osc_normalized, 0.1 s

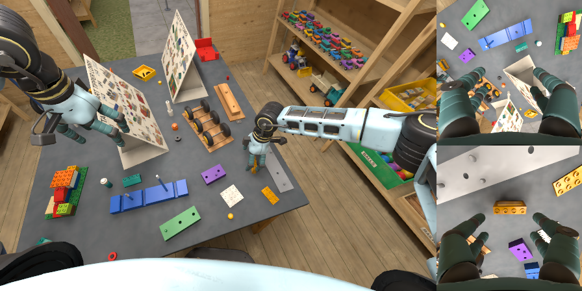R 476 -94 873, -1 9 -100, -100 -9 0, 76, tips 18 -46 131, 19 46 131, -19 46 131, -19 -46 131. L 361 291 1133, 11 0 -99, 2 100 0, 76, tips 19 46 131, 19 -46 132, -19 -46 131, -19 46 131. Base. Head 4 56. Camera 125 6 1466, 56 4 -83, 7 -100 0

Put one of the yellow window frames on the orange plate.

[0.000, 0.000, 0.000, 0.000, 0.000, 0.000, -0.36, 0.000, 0.000, 0.000, 0.000, 0.000, 0.000, 0.000, 0.000, 0.000, 0.000, 0.000, 0.000, 0.000, 0.000, 0.000, 0.000, 0.000, 0.000, -0.37, 0.000, 0.000, 0.000, 0.000, 0.000, 0.000, 0.000, 0.000, 0.000, 0.000, 0.000, 0.000, 0.000, 0.000, 0.000, 0.000, 0.000]
